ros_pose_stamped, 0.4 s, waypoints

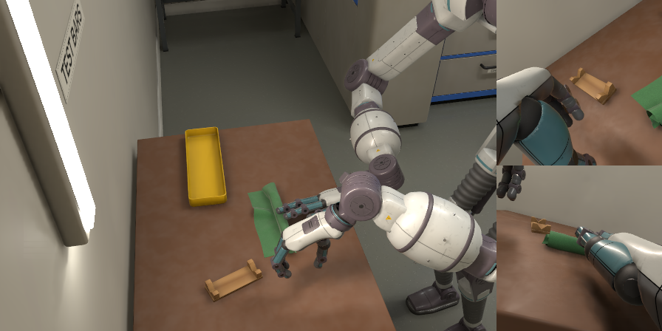R 608 25 783, 49 23 -84, 86 -29 42, 37, tips 72 128 91, 38 177 120, 8 193 122. L 741 202 911, 0 0 -100, -99 16 0, 56, tips 21 -20 154, 30 -96 154, 6 -96 155. Base. Camera 1069 928 1897, -21 -73 -65, -95 31 -4
right_pose: {position: {x: 0.6085, y: 0.0249, z: 0.7830}, orientation: {x: 0.753, y: 0.593, z: 0.277, w: 0.063}}
right_gripper: {position: 0.0365}
right_thumb: {thumb_x: 0.0720, thumb_y: 0.1281, thumb_z: 0.0915}
right_index: {index_x: 0.0377, index_y: 0.1772, index_z: 0.1196}
right_middle: {middle_x: 0.0077, middle_y: 0.1928, middle_z: 0.1217}
left_pose: {position: {x: 0.7414, y: 0.2020, z: 0.9112}, orientation: {x: -0.647, y: 0.763, z: 0.001, w: 0.001}}
left_gripper: {position: 0.0561}
left_thumb: {thumb_x: 0.0212, thumb_y: -0.0198, thumb_z: 0.1537}
left_index: {index_x: 0.0300, index_y: -0.0962, index_z: 0.1545}
left_middle: {middle_x: 0.0058, middle_y: -0.0963, middle_z: 0.1546}
base: {forward: 0.0000, left: 0.0000, turn_left: 0.000}

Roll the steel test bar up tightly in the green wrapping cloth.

right_pose: {position: {x: 0.6362, y: 0.0209, z: 0.7727}, orientation: {x: 0.755, y: 0.593, z: 0.275, w: 0.059}}
right_gripper: {position: 0.0343}
right_thumb: {thumb_x: 0.0720, thumb_y: 0.1280, thumb_z: 0.0916}
right_index: {index_x: 0.0376, index_y: 0.1771, index_z: 0.1197}
right_middle: {middle_x: 0.0056, middle_y: 0.1870, middle_z: 0.1287}
left_pose: {position: {x: 0.7415, y: 0.2020, z: 0.9105}, orientation: {x: -0.647, y: 0.763, z: 0.002, w: 0.000}}
left_thumb: {thumb_x: 0.0213, thumb_y: -0.0194, thumb_z: 0.1537}
left_index: {index_x: 0.0300, index_y: -0.0960, index_z: 0.1545}
left_middle: {middle_x: 0.0059, middle_y: -0.0966, middle_z: 0.1546}
base: {forward: 0.0000, left: -0.0001, turn_left: 0.000}
